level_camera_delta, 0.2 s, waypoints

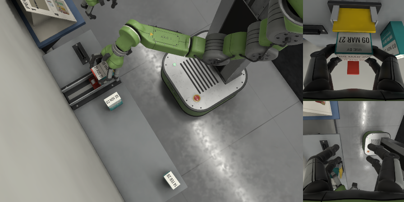R -196 1177 619, 2 100 1, 85 -3 52, 69, tips 18 -43 147, 18 43 147, -18 43 147, -18 -43 147. L -205 1248 372, -56 75 -35, 53 -1 -85, 53, tips 19 35 146, 18 -34 146, -18 -34 146, -18 35 146. Base. Camera 1343, 0 98 20, 100 0 0

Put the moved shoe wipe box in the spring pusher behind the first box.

R500500500500500500501t500500500i500501500m500500500r500500500 L500501499500500500497t500501500i500500500m500500500r500500500 B500500500
